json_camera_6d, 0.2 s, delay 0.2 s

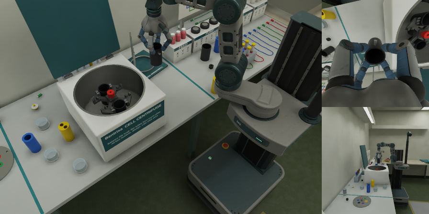R -25 -272 1146, 1 64 77, -96 -20 19, 52, tips 0 -37 156, 35 0 156, 0 34 156, -35 0 157. Base. Camera 1053, -1 -64 -77
{"arm": {"position": [-0.025, -0.272, 1.146], "rotation": [-0.277, 0.740, -0.613, -0.961, -0.205, 0.187], "gripper": 0.052, "thumb": [0.000, -0.037, 0.156], "index": [0.035, 0.000, 0.156], "middle": [0.000, 0.034, 0.156], "ring": [-0.035, 0.000, 0.157]}, "base": [0.000, 0.000, 0.000]}

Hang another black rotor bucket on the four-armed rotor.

{"arm": {"position": [-0.025, -0.272, 1.146], "rotation": [-0.277, 0.741, -0.612, -0.961, -0.205, 0.187], "gripper": 0.037, "thumb": [0.000, -0.019, 0.150], "index": [0.007, -0.001, 0.144], "middle": [0.000, 0.008, 0.144], "ring": [-0.007, -0.001, 0.145]}, "base": [0.109, 0.000, 0.003]}
